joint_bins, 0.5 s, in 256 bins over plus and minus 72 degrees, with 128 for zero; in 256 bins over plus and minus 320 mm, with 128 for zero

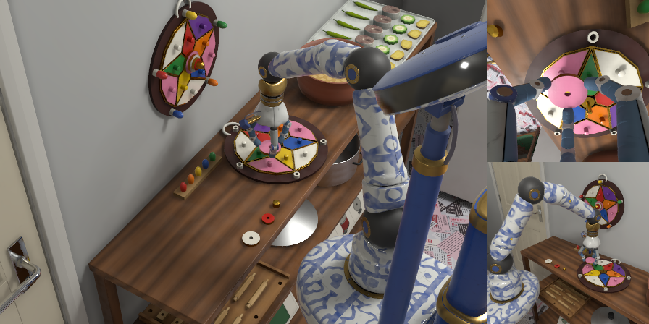R joints 34 26 22 100 -10 57 32, 497 -127 921, -1 1 -100, 76 -65 -2, 53, tips 0 -35 146, 29 17 146, -30 18 146. Torso joints 471. Base. Camera -392 997 2179, 48 -55 -68, -75 -66 0

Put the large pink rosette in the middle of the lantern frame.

132 141 124 106 126 137 118 69 128 128 128 128 128 128 128 128 128 128 128 128 128
